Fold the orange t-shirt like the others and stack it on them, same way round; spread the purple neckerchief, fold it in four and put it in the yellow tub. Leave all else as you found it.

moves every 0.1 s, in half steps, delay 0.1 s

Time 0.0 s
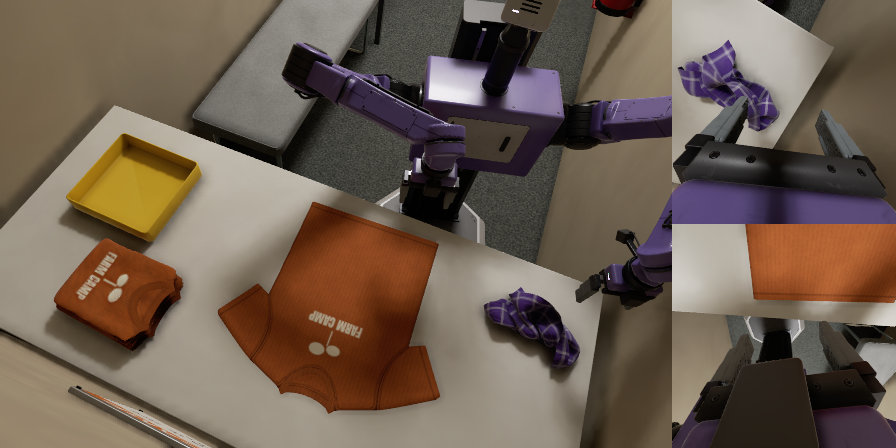C561 R556728395500600500401500515094e487670442 L652735336500600500599500485094e691663407

hold
R486498498500502500500
R464496493498506502500
R444496490496508502500
R434494488494508504500
R430494488494510504500e465534531
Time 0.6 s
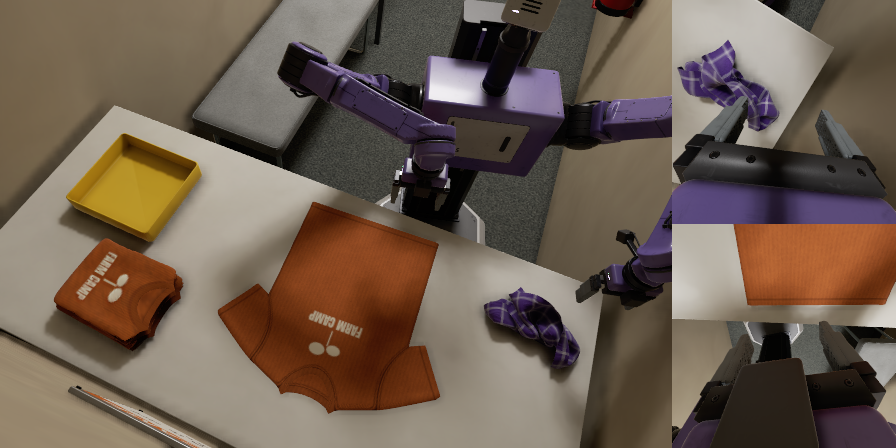C561 R549727393499600498402500519094e484672445 L652735335500600500599500485094e691663407

R428494486494510504500e463546523
R424494486494512504500e461550523
R418492484494512506500e467546525
R414492483494512506500e471542529
R412492483494512506500e473548525
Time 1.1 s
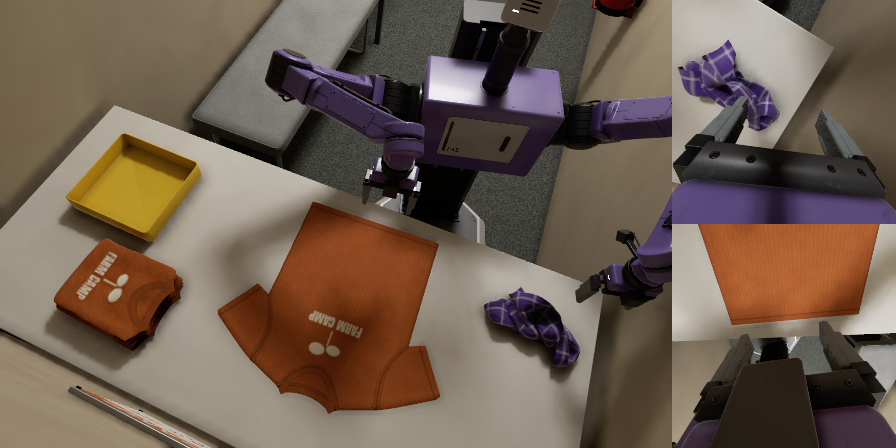C561 R529726390496600493404498528094e474684453 L652735335500600500599500485094e691663407

R410492483494512506500e473552523
R407492481494514506500
R403492481492514506500
R403490481492514506500
R401490481492514506500
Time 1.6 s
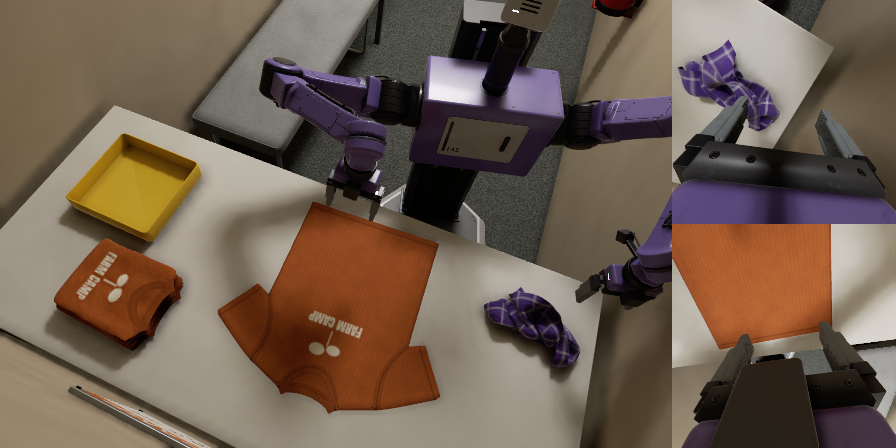C561 R507724386491599488408497538094e469696460 L652735335500600500599500485094e691663407

R399488481492514506500
R397490481492516506500
R395490481492516506500
R395490481492516508500
R393488479492514508500
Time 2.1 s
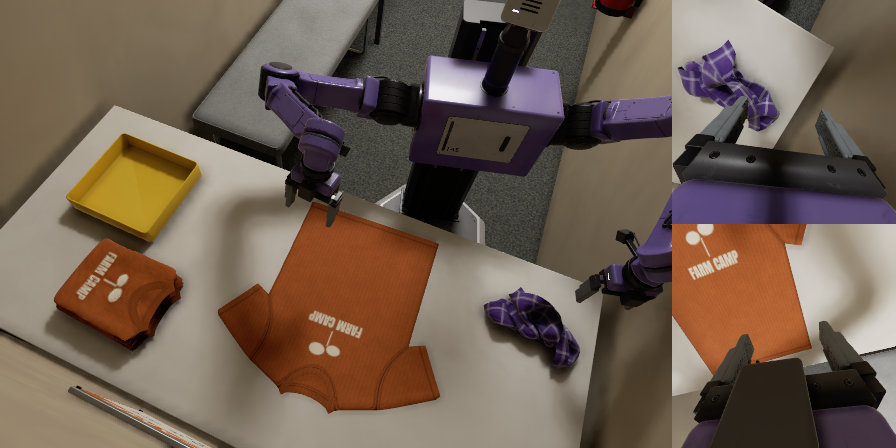C561 R483722382486598483413496549094e467702463 L652735336500600500599500485094e691663407

R395488479492514506500
R395488479492516506500
R395490481492516506500
R395490481492516508500
R397490481492514506500
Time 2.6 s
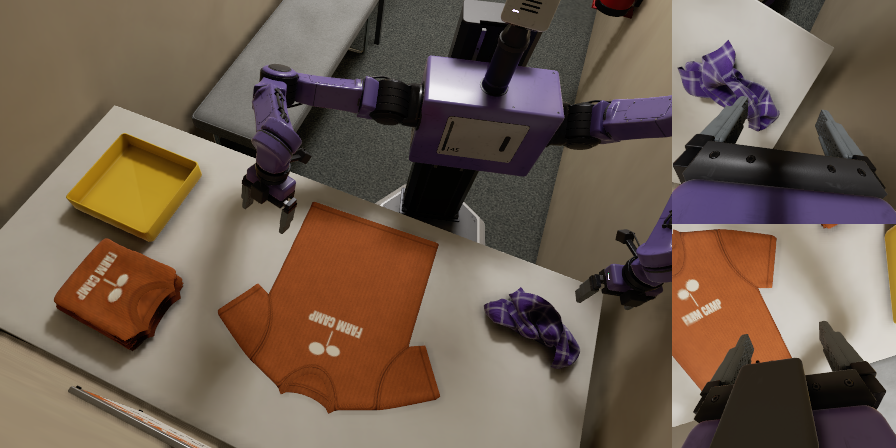C561 R459719377480596480420496560094e467704464 L652735335500600500599500485094e691663407

R399488481492514508500
R401488481492514506500
R403488481492514508500e503492480
R405488481492514506500
R407488481492514506500
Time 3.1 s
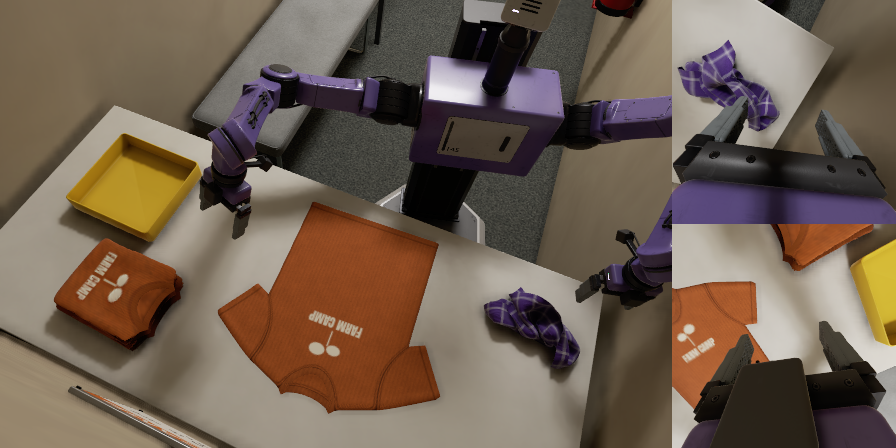C561 R435717373474594477427497569094e467701460 L652735336500600500599500485094e691663407

R411488481492512506500
R412490483492512508500
R416490483492512506500
R418490484492512506500
R424490484494510506500
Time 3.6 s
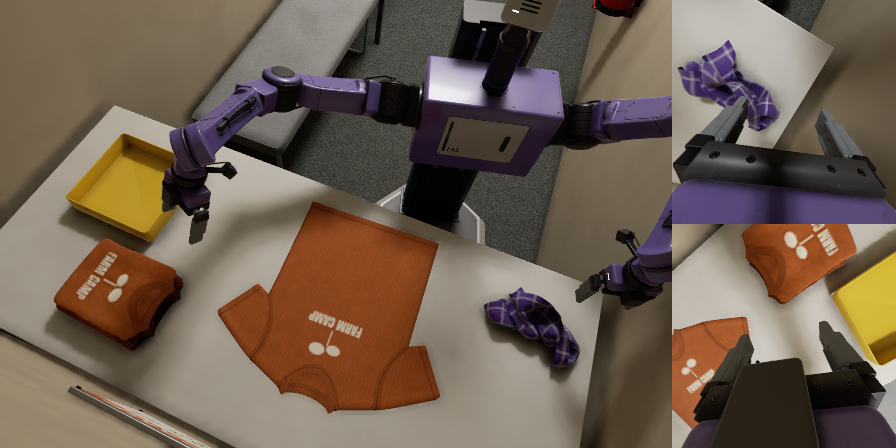C561 R415715370469592475435499576094e470696452 L652735336500600500599500485094e691663407

R428490484494510506500
R432490486494510506500
R434490486494510506500
R452492489
R474494491
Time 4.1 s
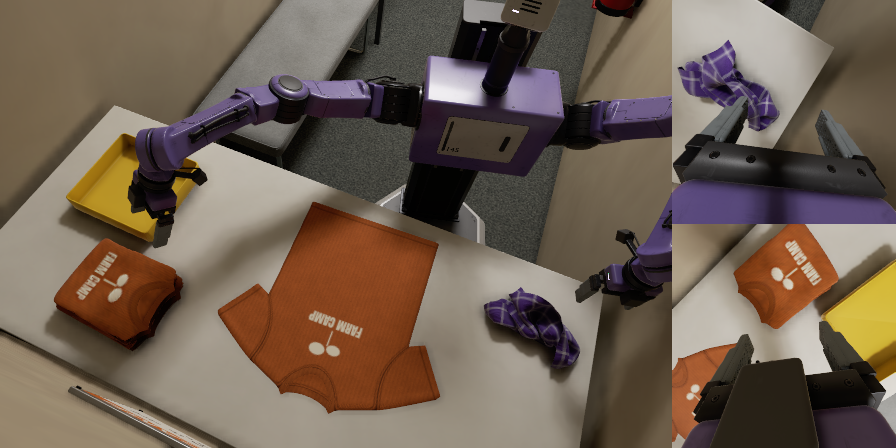C561 R400714367464590474441500580094e475692438 L652735335500600500599500485094e691663407

R492496494498500502500
hold
hold
R500498500
R500494500 L500496500
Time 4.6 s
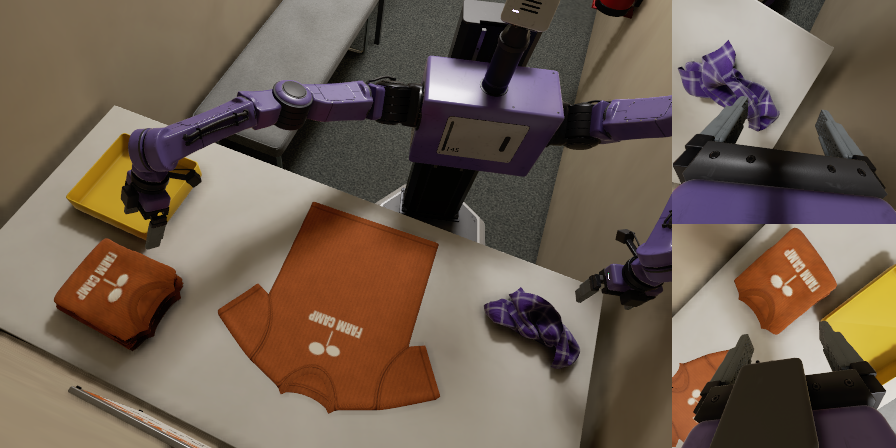C561 R399713367464589473441500580094e476692436 L652735336500600500599500485094e691663407

R500484500e498486504 L500484500e500484500
R502468500e498470506 L500468500e500468500
R502454500e498454502 L500454500e500454500
R500442500e506448492 L502442502e498450502
R500440500e506446490 L502442500e498448504
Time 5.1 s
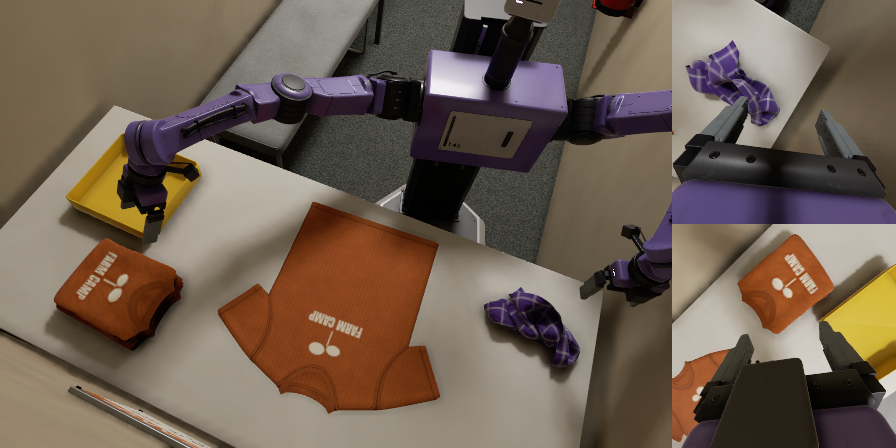C561 R399707367463589473441500580094e476687437 L651729336500600500599500485094e691658408

R500446500e502450496 L502448500e500450502
R500450500e500450500 L500450500e500452500
R500450500e500450500 L500448500e500452500
R500452500e500452502 L500452500e500452500
R500452500e500452500 L500452500e500452500
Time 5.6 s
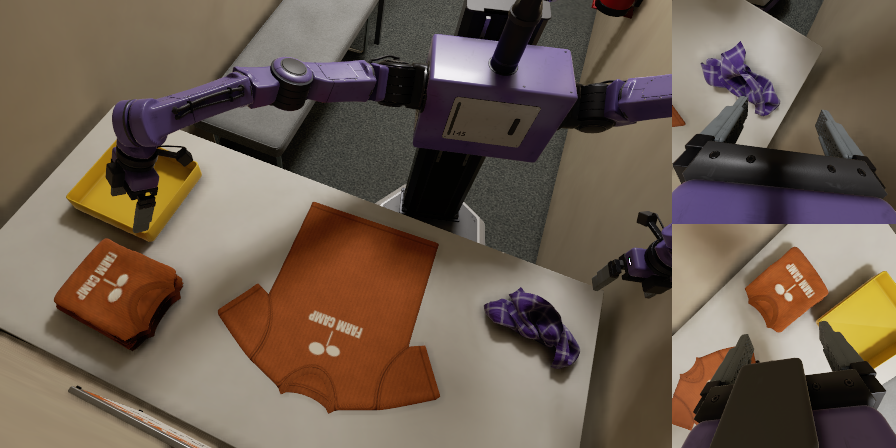C561 R399693367464589473441500580094e477672435 L652715335500600500599500485094e691644408

R500454500e498452502 L500454500e500452500
R500454500e498452504 L500454500e500452500
R500462500e494456512 L500464500e502454498
R500476500e494470510 L500476500e502468498
R500490500
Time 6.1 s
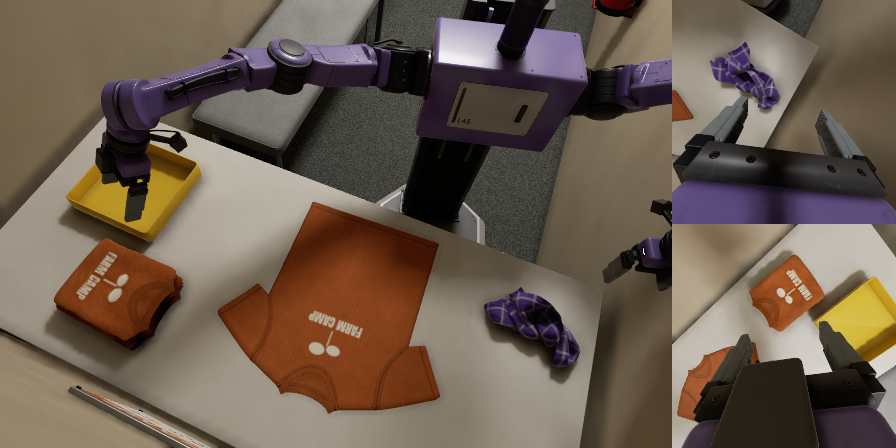C561 R399684367463589473441500580094e476662437 L652706335500600500599500485094e691633407

hold
L500500500
hold
hold
R524508493502498498476
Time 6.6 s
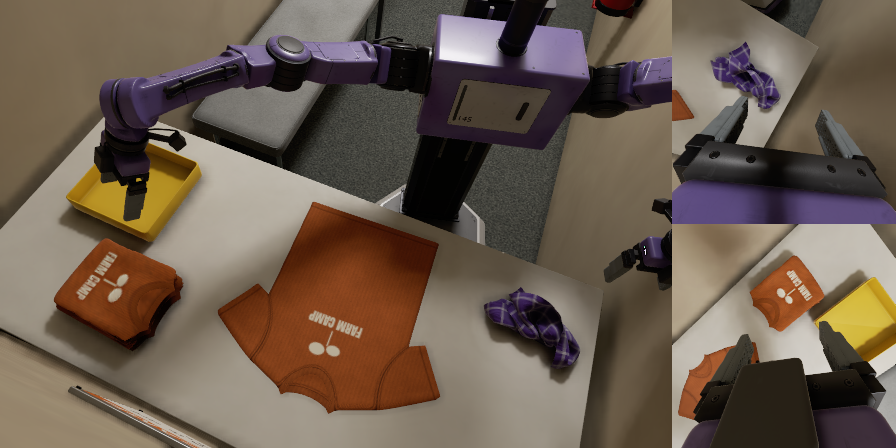C561 R399684367464589473441500580094e476662437 L652705335500600500599500485094e691633407

R549518483504496496500
R569528476504494496500
R577530474504494496500
R583532472506492494500
R587534471508492492500
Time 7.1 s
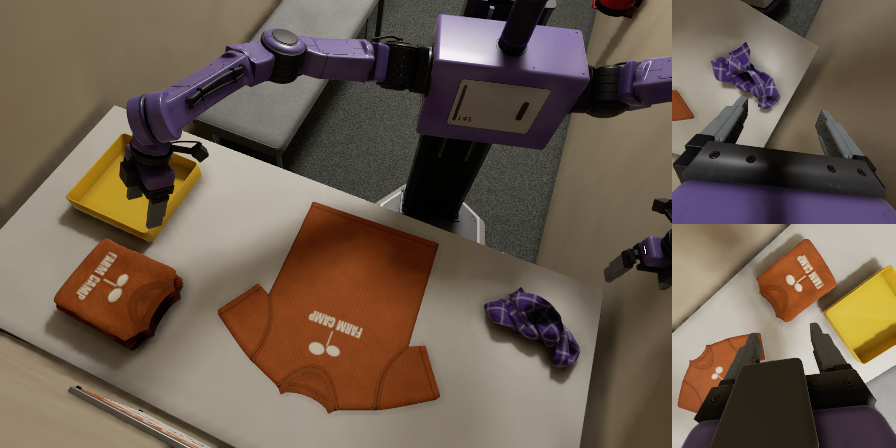C561 R413689361467591475437499578070e472663444 L652705336500600500599500485094e691633407

R589536469508492492500
R593538467508490492500e498508500
R599538465506490492500e498508494
R601540465506490492500
R605542463508490492500
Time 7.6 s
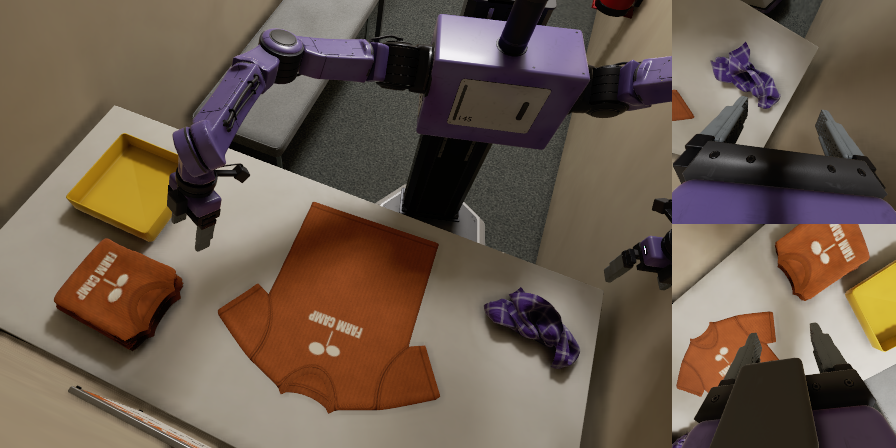C561 R433697354473594478432498574070e472665445 L652705335500600500599500485094e691633407

R607542463508490492500
R611544461508490492500
R611544461508490490500e515496462
R611544461510490490500
R611544461508488490500
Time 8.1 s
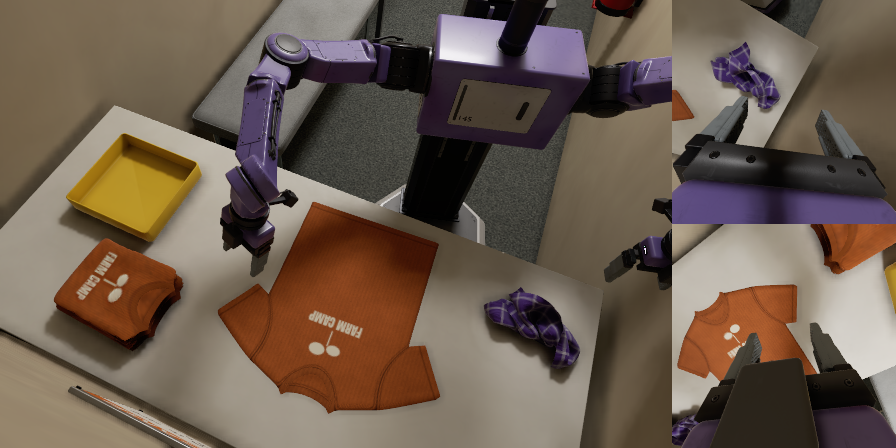C561 R461709344481597484426497567070e475663437 L652705336500600500599500485094e691633407

R613544459508488492500
R613544461508490492500e532496447
R611542461508490492500e534502443
R609542463508490492500e538504443
R605542463508490492500e542506443
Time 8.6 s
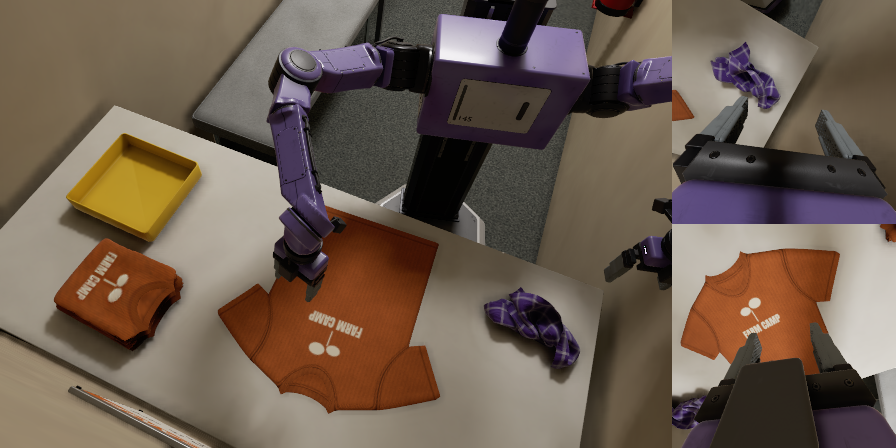C561 R487719335488599489420497560070e483662424 L652705335500600500599500485094e691633407

R603542465506490492500
R601540465506490492500
R597538467506490492500
R593534467506492492500
R587534469506492494500e551522452
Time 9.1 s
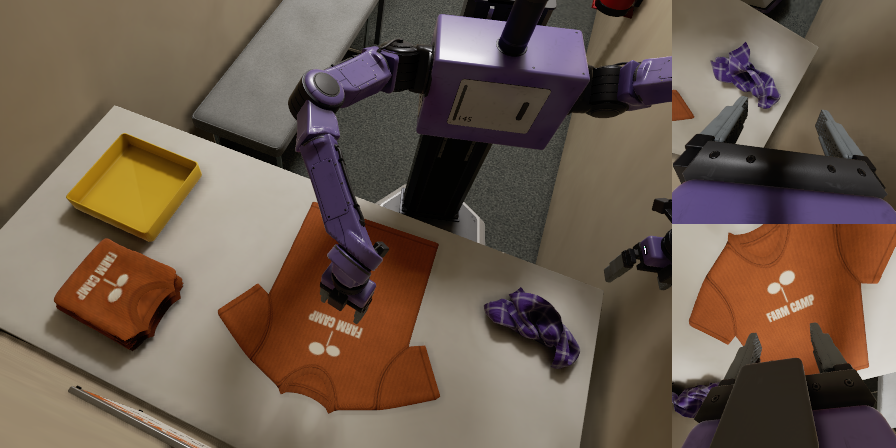C561 R511728326495600495416498554070e495664410 L652705335500600500599500485094e691633407

R583532470506492494500e551526454
R579532474506492494500e551528458
R573528476504492494500e551524462
R565526478504494496500e549526467
R542516485502496496500e533516479
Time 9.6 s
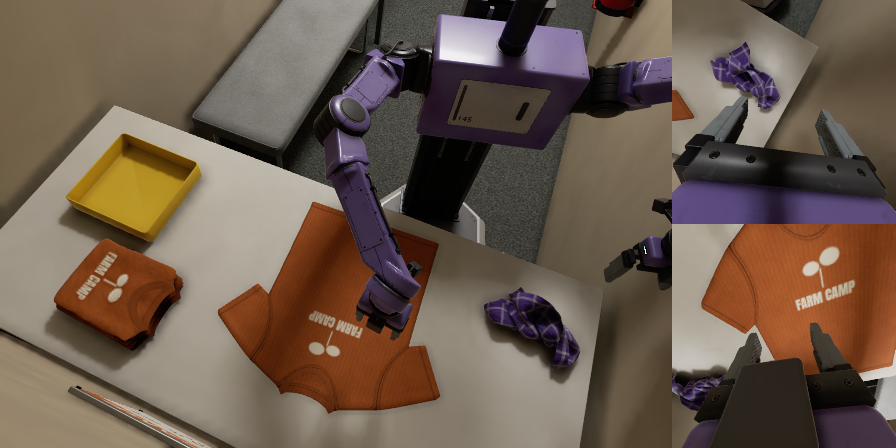C561 R527735320499600499413499549070e505669402 L652705335500600500599500485094e691633407

hold
R502500500
hold
hold
R500500500
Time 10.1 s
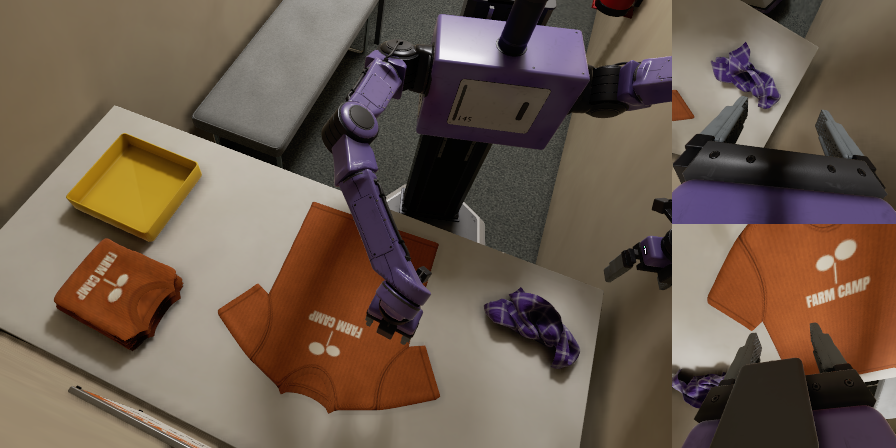C561 R531736319500600500412500548070e509671399 L652705336500600500599500485094e691633407

B500500495
B501500487
B501500478
R496502500 L496498500 B501500469
L496500500 B502500460
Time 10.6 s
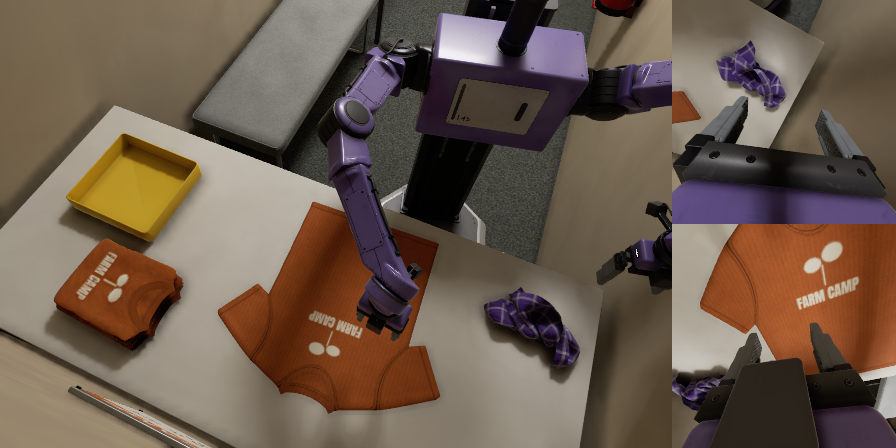C561 R522737323500600500415500553070e505671405 L644705332500600500598500479094e687633402

R496500502 B503500452
B503500445
L498500500 B502500439
B503500433
L498498502 B503500428
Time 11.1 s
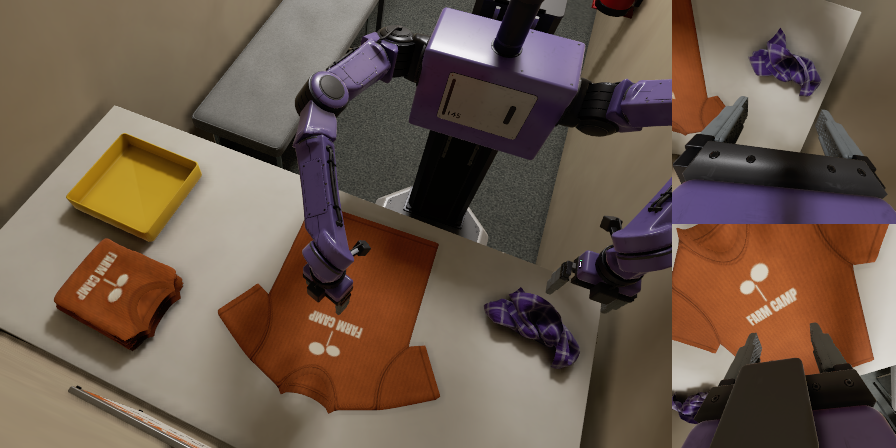C561 R492737342500600500428500570070e492671426 L612706325500600500591500459094e670633384

B504500424
R498500502500502500500 B504500421
B504500419
B504500417
L500498502 B504500417
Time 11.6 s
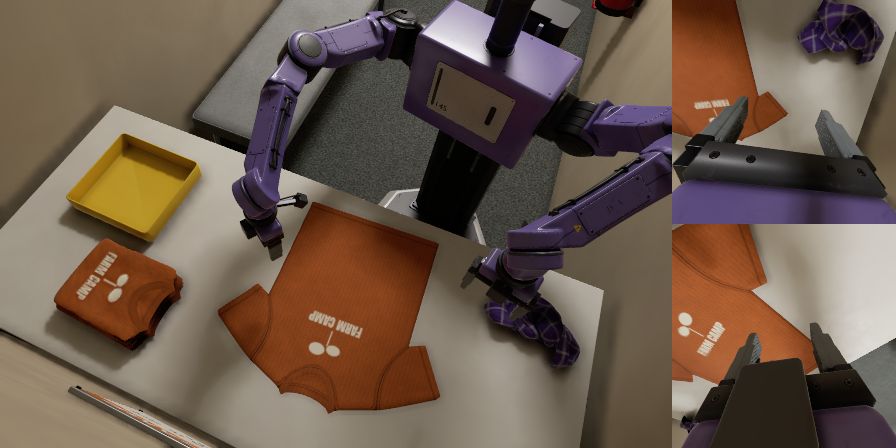C561 R458737379500600500453500588070e483670458 L568706327500600500575500434094e640633366

B504500418
B504500420
B504500423
B503500427
B503500433
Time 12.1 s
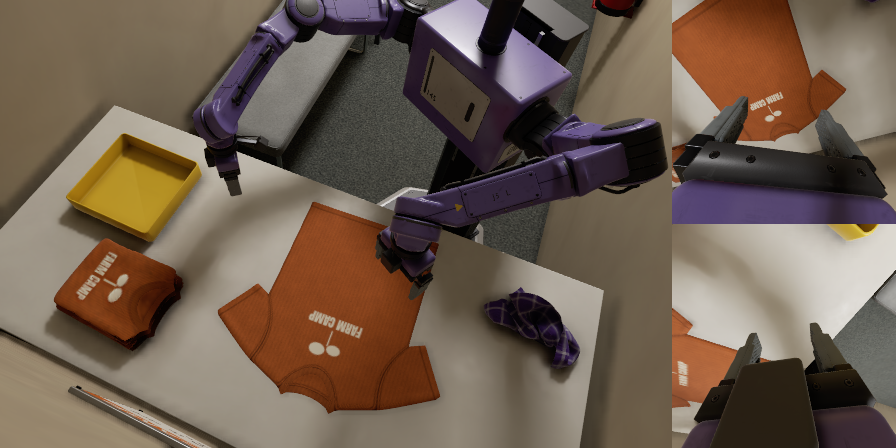C561 R436737423500600500481500598070e483670492 L526705341500600500553500415094e607633357

B503500439
R502498498 B503500445
B503500452
L502500498 B502500460
R500500498 B501500468
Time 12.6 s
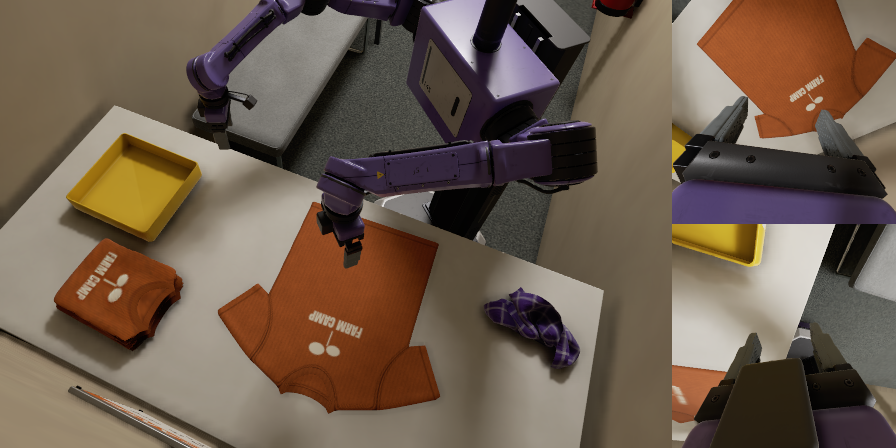C561 R430737453500600500499500600070e488670510 L503705356500600500536500407094e587633357

B501500477
B501500486
R500500496500498500500 L502500498 B502500495
R500500496 B511500500
L502500498 B526500501
